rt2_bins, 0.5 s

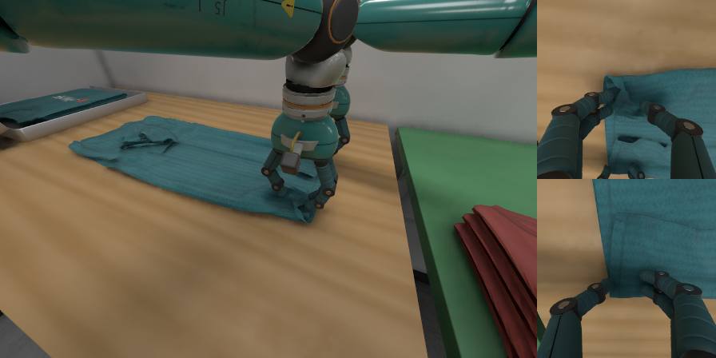R 514 -292 31, 0 -1 -100, 70 71 -1, 36, tips 0 -27 146, 12 26 147, -12 26 146. L 397 -170 32, 4 -4 -100, 70 72 0, 36, tips 0 27 146, 12 -26 147, -12 -26 147. Base. Head -22 38. Camera 188 -32 257, 73 -30 -61, -38 -93 0

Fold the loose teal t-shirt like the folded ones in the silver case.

0 128 128 123 129 130 128 183 128 128 128 128 128 128 128 128 128 128 128 123 128 128 128 183 128 128 128 128 128 128 128 128 128 128 128 128 128 128
